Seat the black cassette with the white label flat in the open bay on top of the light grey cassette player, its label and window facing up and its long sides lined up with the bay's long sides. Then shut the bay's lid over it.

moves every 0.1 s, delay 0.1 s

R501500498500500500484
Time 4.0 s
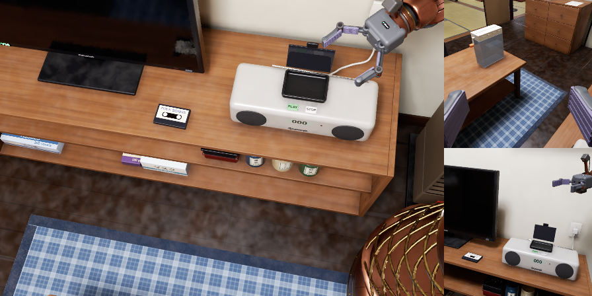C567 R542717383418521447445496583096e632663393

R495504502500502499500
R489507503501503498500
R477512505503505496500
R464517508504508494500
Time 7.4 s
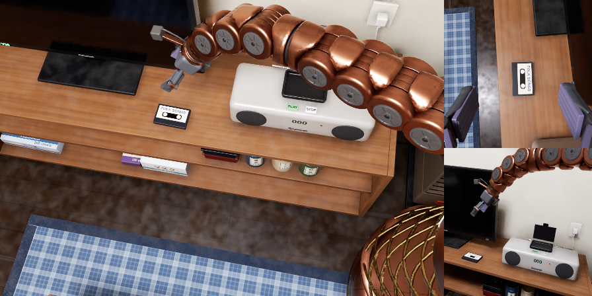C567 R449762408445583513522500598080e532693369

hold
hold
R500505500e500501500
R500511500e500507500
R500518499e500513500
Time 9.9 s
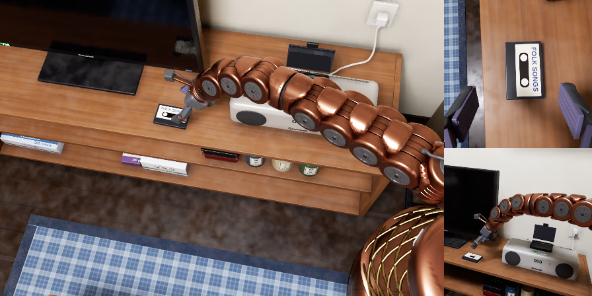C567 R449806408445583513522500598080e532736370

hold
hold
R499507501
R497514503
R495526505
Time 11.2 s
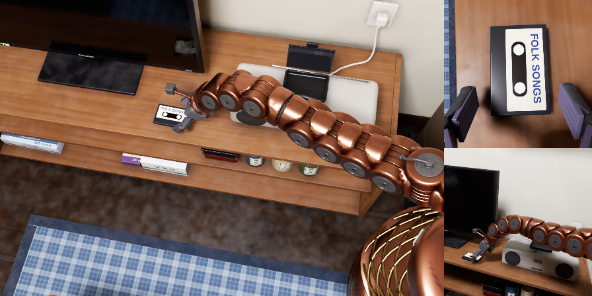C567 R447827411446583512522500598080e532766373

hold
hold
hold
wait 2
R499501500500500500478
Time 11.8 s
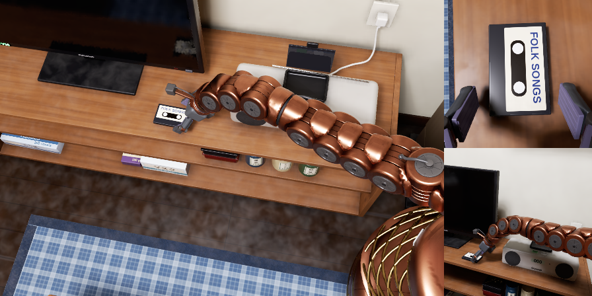C567 R447828411446583512522500598080e532766373

hold
hold
hold
hold
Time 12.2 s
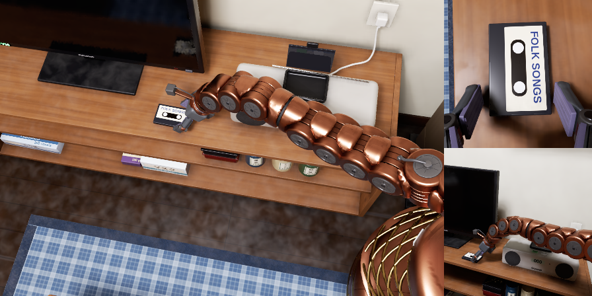C567 R447828411446583512522500598068e532768373

hold
hold
R499501500500500500494
R499499500
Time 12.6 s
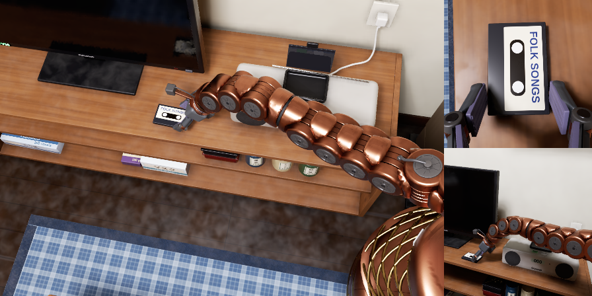C567 R447828411446583512522500598063e532768373

R499491501
R500481501
R503474500
R507473498
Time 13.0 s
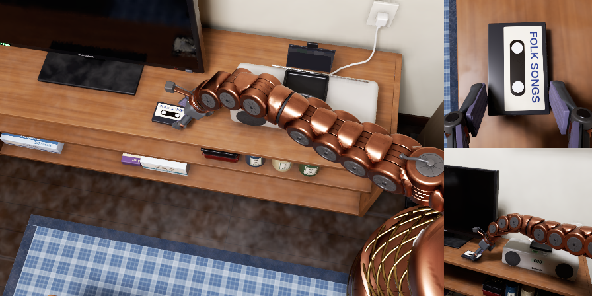C567 R447824411445583512522500598063e531762373

R509473498
R511473497
R516472497
R522471496
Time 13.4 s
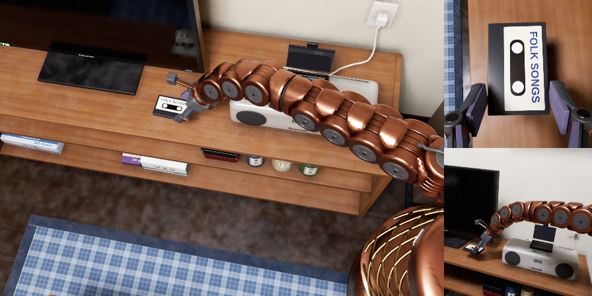C567 R450813411445583513522500598063e533742373

R526471497
R533474496501499499500
R538477497
R545480497
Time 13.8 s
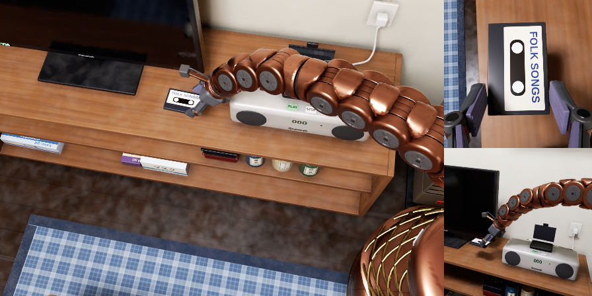C567 R461801409445583513522499598063e540721372

R549482499500499499500
R553485500
R554489501
R555492503500499498500
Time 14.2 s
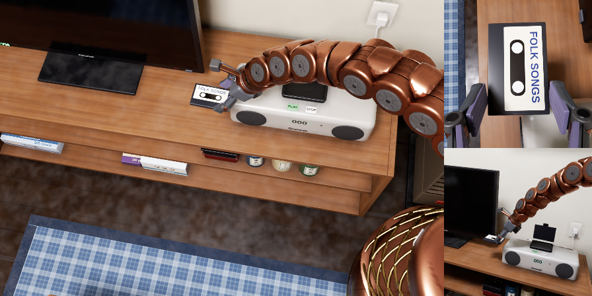C567 R481792408445582513521498598063e555705372

R555493505501499498500
R556495507
R556496508
R555499510500500499500
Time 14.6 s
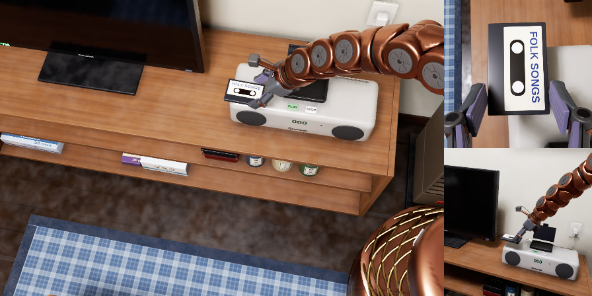C567 R505789408445583514520497598063e574695376

R554500512
R553503514501499499500
R550503515
R542508514
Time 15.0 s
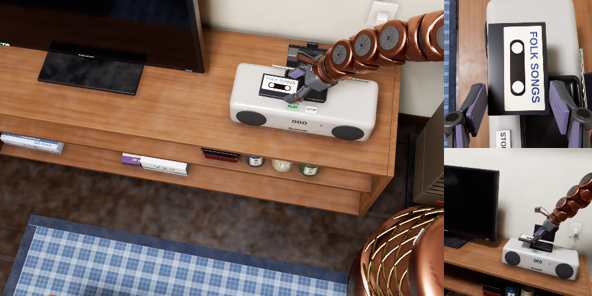C567 R527788412445582514519496598063e595692382

R532511513
R519513508
R509511504
R502506499
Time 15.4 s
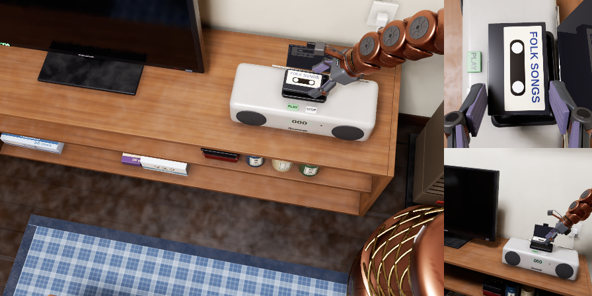C567 R542792418445583513519497598063e607694386

R499501496
hold
hold
hold
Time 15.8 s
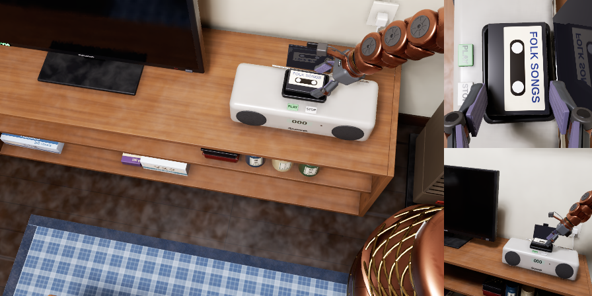C567 R543794419446583514519496598063e606693385

hold
hold
R497500501
hold
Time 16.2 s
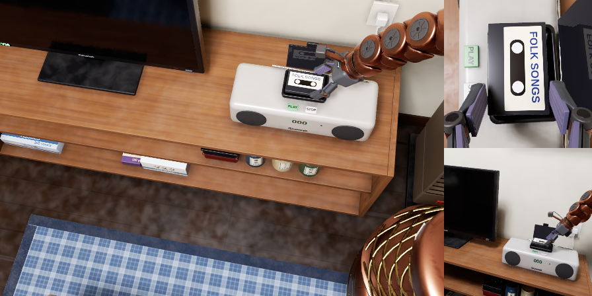C567 R542794417446583514519495598063e606693384

hold
R500502502
hold
hold
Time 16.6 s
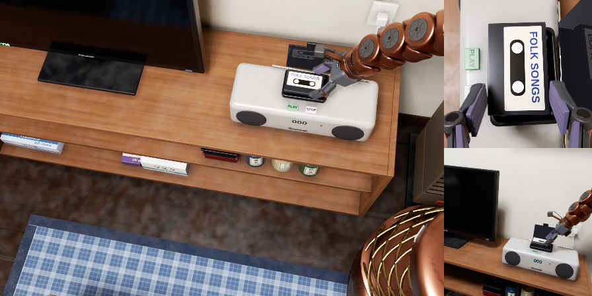C567 R541793417446583514519496598063e606694386

hold
R501502501
R502503501500499500500
R502504500
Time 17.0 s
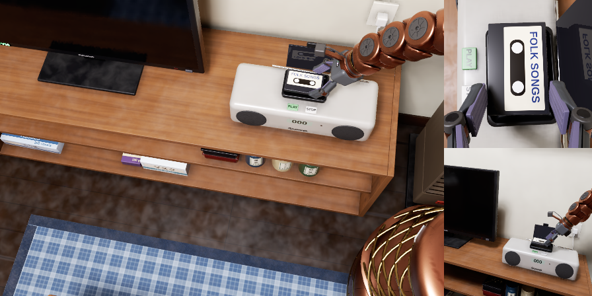C567 R542794418446583514519496598063e606695386

R501503499500499500500
R501503499501499500500
R501503499501499500500
R500503498500499500500
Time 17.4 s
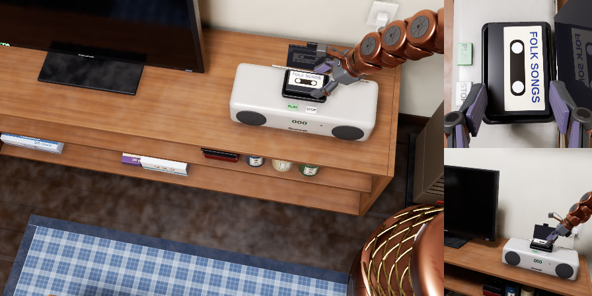C567 R543795419445583513517496598063e607696387

R499502497
R498503498499500500500
R498503498499500500500
R499504499499500500500
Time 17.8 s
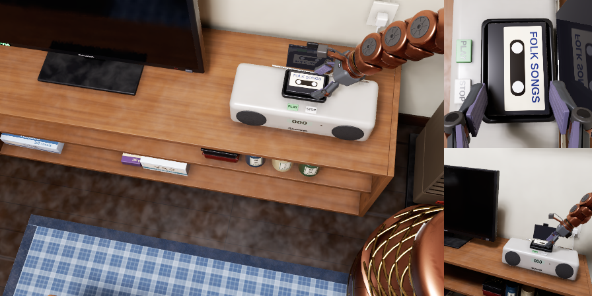C567 R543797419445583512517497599063e607696387

R499503499499500500500
R499503499
R499502500
R499503500
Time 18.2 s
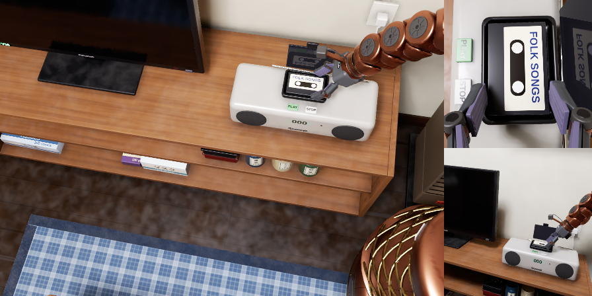C567 R543798419446583511517498599063e607697388

hold
R500501500
hold
hold
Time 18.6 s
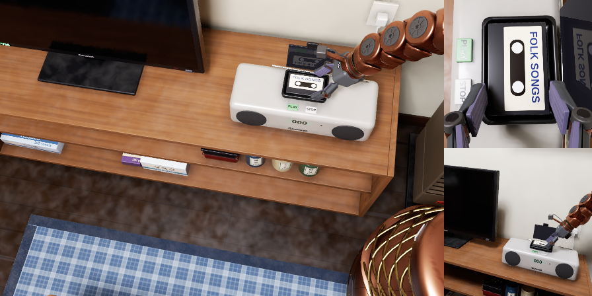C567 R543798419445583510517499599063e608698389

hold
hold
hold
R499501500501500500510
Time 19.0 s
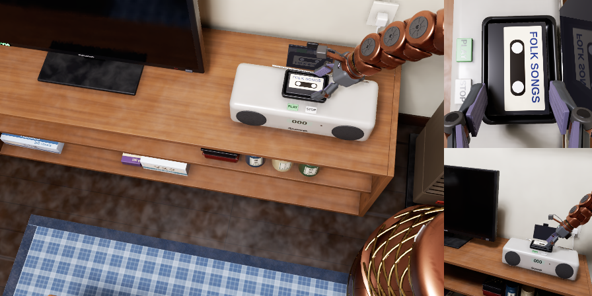C567 R543798419445583510517499599063e608698389

R499501500501500500504
hold
hold
R499498500
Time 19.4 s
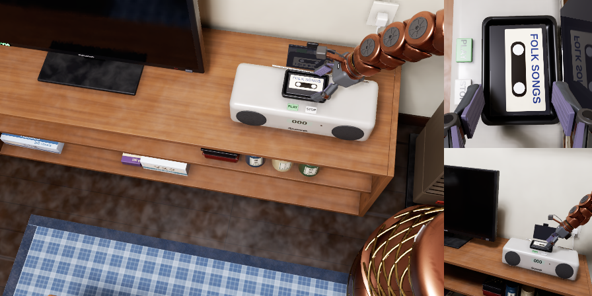C567 R543798419445583511517498599068e608698389

R499493498
R499488497
R499484496
R498486496
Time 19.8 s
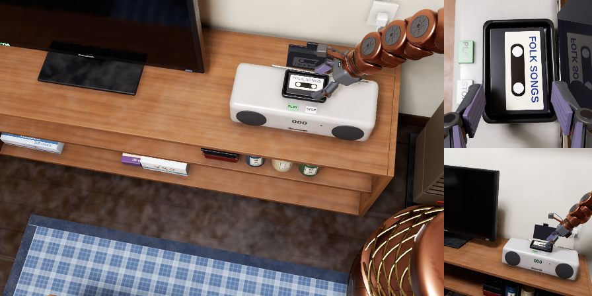C567 R543795419445583511517498599067e608696388

R499492496
hold
hold
hold
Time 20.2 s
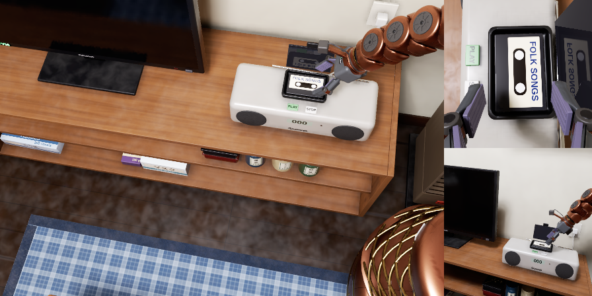C567 R543791418445583511517498599067e607692385

hold
hold
hold
R500502500
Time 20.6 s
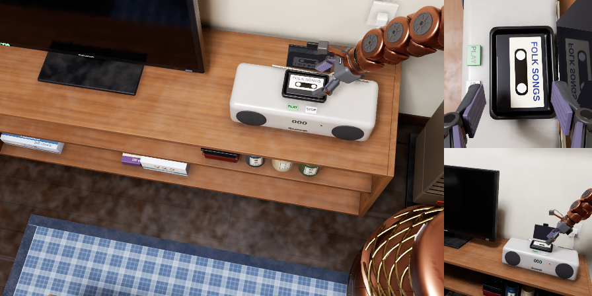C567 R543791418445583511517498599067e607692385

hold
R500501500
hold
hold
R499490499500500500460
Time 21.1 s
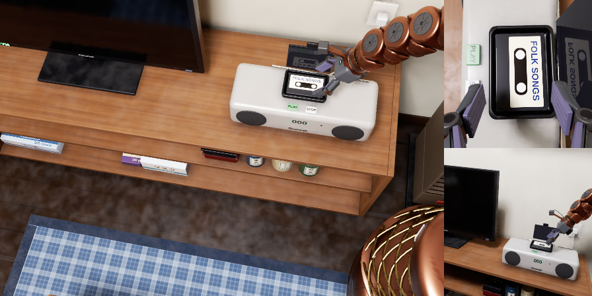C567 R543792418445583511517498599067e608693386

R498477499500500500460
R496462501500500500460
R493452505500500500460
R491450514500500500460
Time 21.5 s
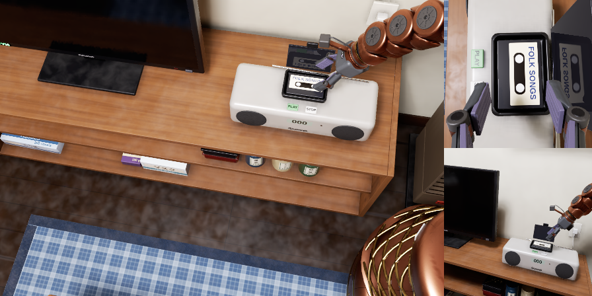C567 R543786418445583511517499599057e607686382

R490455525500500499460
R491469536499500499465
R494484546499500499500
R498507547498500499500
